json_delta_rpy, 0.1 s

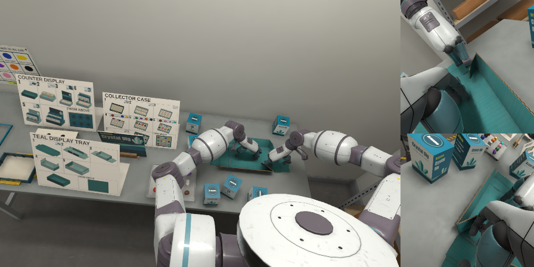R 624 -297 49, 3 -34 -94, -8 94 -34, 32, tips 23 22 137, 24 95 138, 8 54 93. L 675 -120 22, 1 -1 -100, 0 100 -1, 87, tips 21 -4 153, 30 -112 154, 6 -112 155. Base. Camera -90 224 1269, 58 -4 -81, 6 -99 9

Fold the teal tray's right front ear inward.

{"right": {"position": {"x": -5.9, "y": 4.5, "z": -3.3}, "grip": 0.28}, "left": {"grip": 0.78}}
